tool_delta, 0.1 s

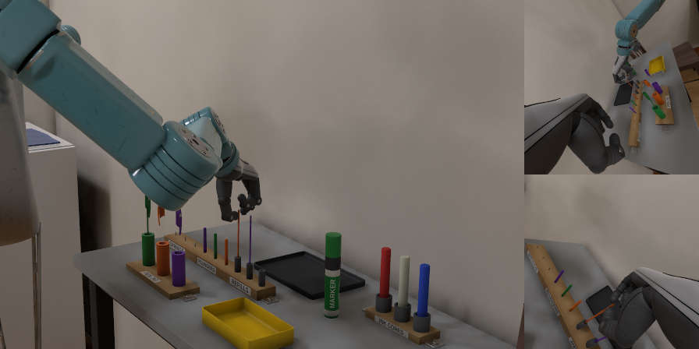R -36 483 1500, 6 99 9, 60 -10 80, 5, tips 17 33 107, 18 61 108, 6 44 74. L -282 377 1681, 11 99 -3, -96 11 26, 5, tips 18 -32 106, 18 -61 108, 6 -43 74. Base. Camera 1384, 0 26 97, 100 -1 0

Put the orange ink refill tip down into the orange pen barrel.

R500500500500500500495t500505500i500495500m500500500 L500500500500500500501t500500500i500501500m500500500 B500500500
